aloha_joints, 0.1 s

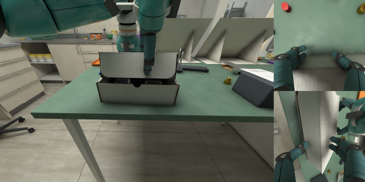R joints 92 40 -69 112 64 -93 93, 472 -28 132, 43 -1 -90, 90 -4 43, 55, tips 0 -37 145, 12 37 147, -12 34 146. L joints 79 15 -39 56 45 -94 123, 615 28 47, 20 -1 -98, -17 -98 -3, 69, tips 0 44 146, 12 -43 146, -12 -43 147. Torso joints 475. Base. Head 0 32. Camera 197 0 200, 85 0 -52, 0 -100 0
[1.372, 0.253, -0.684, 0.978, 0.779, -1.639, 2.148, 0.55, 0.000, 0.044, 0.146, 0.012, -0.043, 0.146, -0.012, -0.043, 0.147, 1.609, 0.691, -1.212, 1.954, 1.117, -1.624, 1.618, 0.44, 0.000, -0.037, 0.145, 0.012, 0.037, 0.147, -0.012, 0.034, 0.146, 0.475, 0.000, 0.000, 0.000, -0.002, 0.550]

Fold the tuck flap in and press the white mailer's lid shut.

[1.373, 0.256, -0.683, 0.985, 0.780, -1.640, 2.147, 0.56, 0.000, 0.044, 0.145, 0.012, -0.043, 0.146, -0.012, -0.043, 0.147, 1.616, 0.695, -1.285, 2.034, 0.953, -1.618, 1.712, 0.37, 0.000, -0.032, 0.145, 0.012, 0.033, 0.147, -0.012, 0.031, 0.146, 0.475, 0.000, 0.000, 0.000, 0.000, 0.550]
